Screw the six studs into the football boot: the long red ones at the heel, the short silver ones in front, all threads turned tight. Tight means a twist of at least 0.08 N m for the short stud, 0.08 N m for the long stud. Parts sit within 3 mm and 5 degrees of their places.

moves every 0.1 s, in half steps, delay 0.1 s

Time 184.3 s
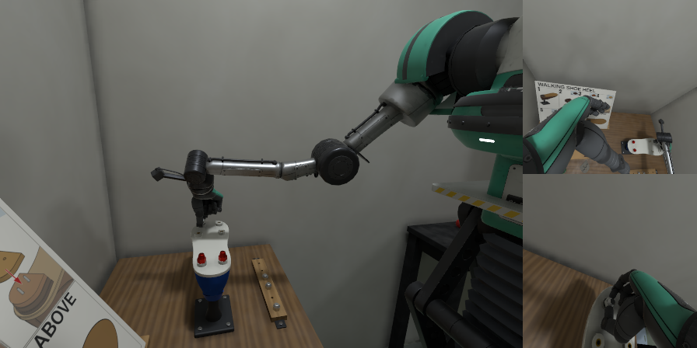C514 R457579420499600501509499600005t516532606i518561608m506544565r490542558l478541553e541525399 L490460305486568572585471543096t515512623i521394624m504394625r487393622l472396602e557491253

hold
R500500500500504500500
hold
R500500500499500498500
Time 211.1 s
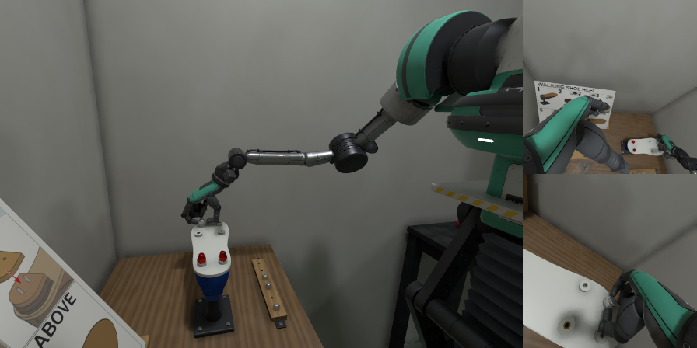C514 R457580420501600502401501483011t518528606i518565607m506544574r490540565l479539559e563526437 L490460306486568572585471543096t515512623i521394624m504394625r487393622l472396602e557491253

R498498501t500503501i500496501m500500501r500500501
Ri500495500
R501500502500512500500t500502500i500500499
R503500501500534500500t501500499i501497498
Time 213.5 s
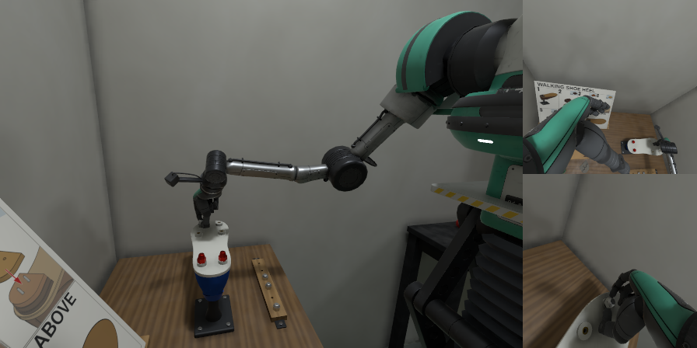C514 R457580420500600501445500584013t518526607i518566608m507544567r491540560l479540554e556534413 L490460306486568572585471543096t515512623i521394624m504394625r487393622l472396602e557491253

R498500501498384501500m500500505r500500504l500499504
R496500502496386502500r499501503l500500502
R496498502496394502500t500504500i500496500m500500502r499500503l501500502
R497496504496412502500t500505500i501495500
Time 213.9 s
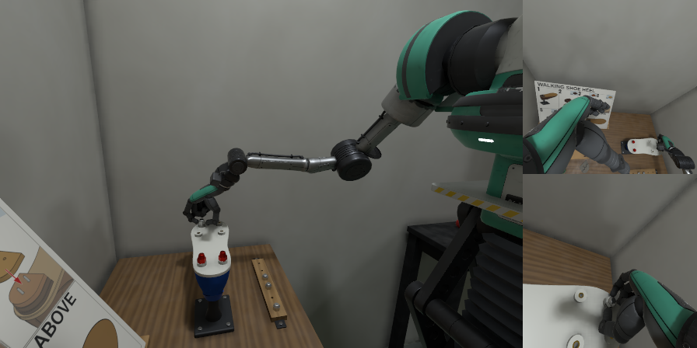C514 R457580420501600502401501513012t518528606i517567608m507543573r490540564l478539558e564530432 L490460306486568572585471543096t515512623i521394624m504394625r487393622l472396602e557491253

R497496504496436502500i501495500r500500501
R496496502496468502500i500499499
R499498503i500500499
Rt500497500i500498499
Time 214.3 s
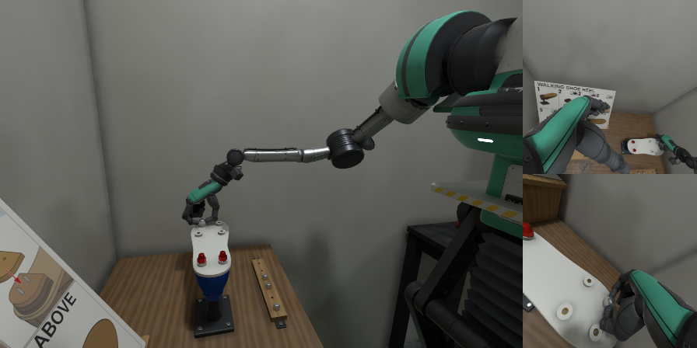C514 R457580421500600502406501466006t518532606i518562608m507543574r490540566l479539559e562524438 L490460306486568572585471543096t515512623i521394624m504394625r487393622l472396602e557491253

Rt500500499i501495499m500500499r500500499l500500499
R500500500500508500500t500504497i501492497m500500497r500500497l500500497
R500500500500532500500t500506497i501492496l501500497
R503500501500558500500t500506498i501491497m500500497r500500497
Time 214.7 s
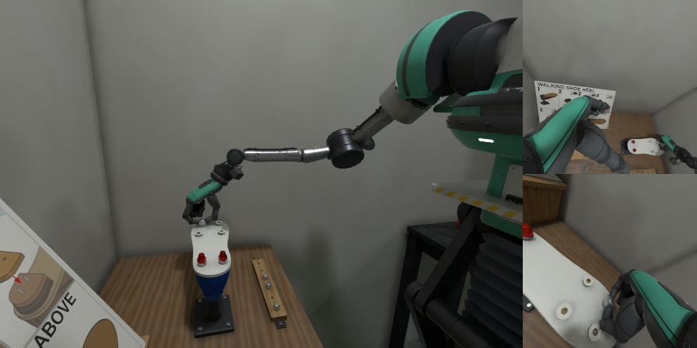C514 R456580421500600501405500468005t518532605i518561608m507543573r490540565l479539558e562524438 L490460306486568572585471543096t515512623i521394624m504394625r487393622l472396602e557491253

R504500500500582500500t501506498m500500497r500500497l501501497
R504500500502600499500m500500497
R504502498502610499500i502492496m500500497r500500497
R504502498502614499500m500500497r500501497l500500498
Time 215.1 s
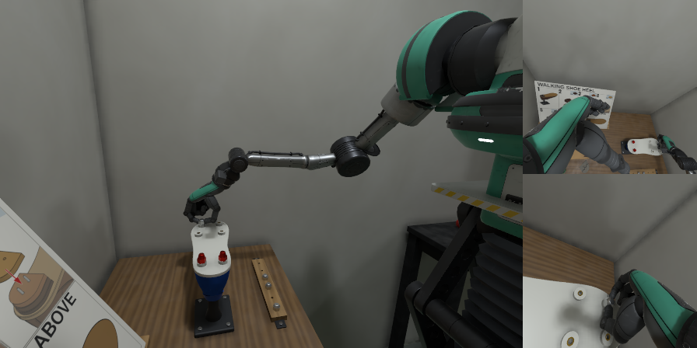C514 R457580421500600500403500524004t518533606i518560608m507544569r490540561l479540555e564530431 L490460306486568572585471543096t515512623i521394624m504394625r487393622l472396602e557491253

R503502496502616499500
R501502497502616499500m500500497r500501497l500500498
R500502496501616497500
R498500496501614497500
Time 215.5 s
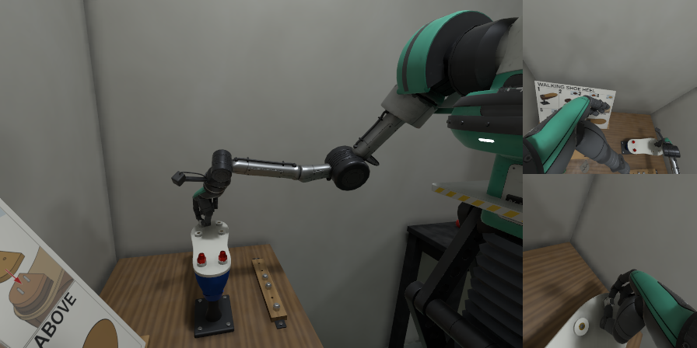C514 R457580420499600500454499589004t518532606i519560608m507544566r490541558l479540553e554533412 L490460306486568572585471543096t515512623i521394624m504394625r487393622l472396602e557491253

R498500496501596497500t500506497m500501498r500501499l500501499
R498500496502570499500t500505498i500494497m500501499
R499500498502538499500t500501499i500498499
R500500500499508498500t500499500i501500500m500499501r500499500l500499501
